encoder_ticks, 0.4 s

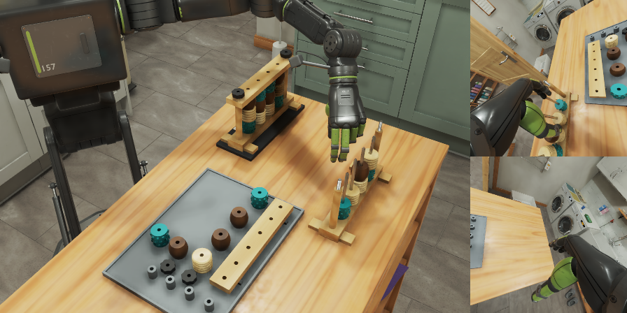R joints 91 33 -55 87 -121 100 -138, 580 -179 341, 0 0 -100, 100 0 0, 96, tips 15 -12 123, 21 106 124, 4 106 125, -13 107 122, -28 104 102. L joints 111 71 -113 66 116 -56 -32, 542 524 190, 1 0 -100, -95 32 -1, 66, tips 15 -6 124, 24 -87 125, 7 -88 126, -10 -40 66, -21 -39 59. Torso joints 454. Base. Camera 1302 27 938, -71 24 -66, 34 94 -2
3083,2420,1423,3036,672,3188,477,96,15,-12,123,21,106,124,4,106,125,-13,107,122,-28,104,102,3307,2860,761,2794,3364,1412,1689,66,15,-6,124,24,-87,125,7,-88,126,-10,-40,66,-21,-39,59,454,0,0,2048

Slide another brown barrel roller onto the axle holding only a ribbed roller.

3081,2421,1423,3037,672,3187,478,96,15,-12,123,21,106,124,4,106,125,-13,107,122,-28,104,102,3248,2836,795,2826,3448,1386,1519,67,15,-6,124,23,-87,125,7,-87,126,-10,-40,66,-21,-39,59,455,0,0,2048
